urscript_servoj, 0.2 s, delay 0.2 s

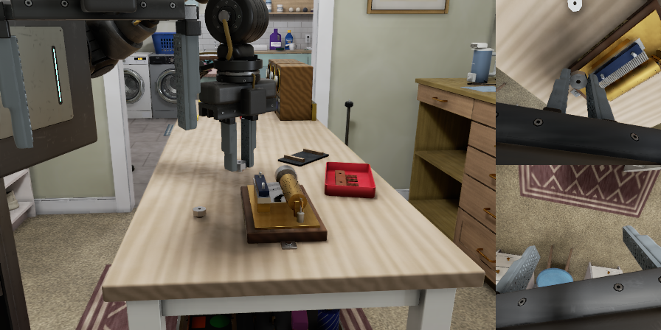R joints 146 28 -134 101 -70 44 -164, 500 -292 240, 0 0 -100, 71 71 0, 110. L joints 120 4 -108 98 -70 28 151, 489 35 114, 0 0 -100, 54 84 0, 22. Torso joints 635. Camera 700 -572 307, -29 91 -30, 95 31 0
servoj([2.5518, 0.4902, -2.3438, 1.7586, -1.2196, 0.7759, -2.8589]) # right
rq_move(0) # right
servoj([2.0967, 0.0750, -1.8925, 1.7059, -1.2217, 0.4821, 2.6317]) # left
rq_move(204) # left
set_torso([0.635])

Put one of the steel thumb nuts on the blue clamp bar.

servoj([2.0518, 0.1276, -1.9267, 1.6427, -1.2452, 0.4575, 2.8340]) # left
rq_move(222) # left
